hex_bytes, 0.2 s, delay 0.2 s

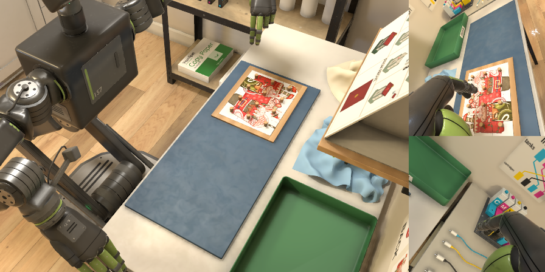R -206 782 345, 0 100 0, 86 0 -50, 96, tips 15 -12 123, 21 106 124, 4 106 125, -13 107 122, -28 104 102. L 163 823 1117, 0 100 0, 6 0 100, 96, tips 15 12 123, 24 -106 124, 7 -106 125, -10 -40 66, -22 -39 59. Base. Camera 1010, 0 77 64, 100 0 0

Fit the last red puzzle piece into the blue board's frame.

done
